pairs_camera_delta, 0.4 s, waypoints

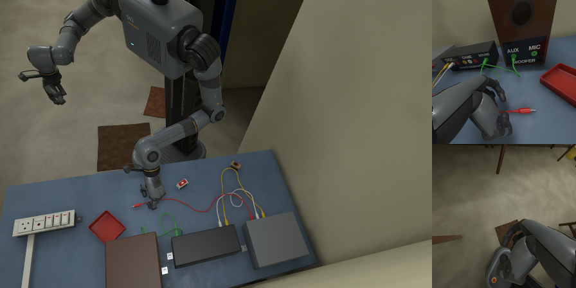R -644 -166 1047, 26 81 52, -68 -23 70, 6, tips 17 30 108, 25 62 109, 6 44 75, -13 40 67. L -282 230 1026, -47 58 67, -63 -75 20, 10, tips 17 -27 108, 26 -65 109, 6 -43 75, -13 -40 67. Base. Camera 1049, 15 -53 -83

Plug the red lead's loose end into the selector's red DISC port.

R: position x=+0 y=+0 z=+0 grip=-1 thumb thumb_x=+0 thumb_y=+0 thumb_z=+0 index index_x=+0 index_y=+0 index_z=+0 middle middle_x=+0 middle_y=+0 middle_z=+0 ring ring_x=+0 ring_y=+0 ring_z=+0 | L: position x=-34 y=+18 z=+7 grip=+1 thumb thumb_x=+0 thumb_y=+0 thumb_z=+0 index index_x=+0 index_y=+0 index_z=+0 middle middle_x=+0 middle_y=+0 middle_z=+0 ring ring_x=+0 ring_y=+0 ring_z=+0 | base forward=+0 left=+0 turn_left=+0.0
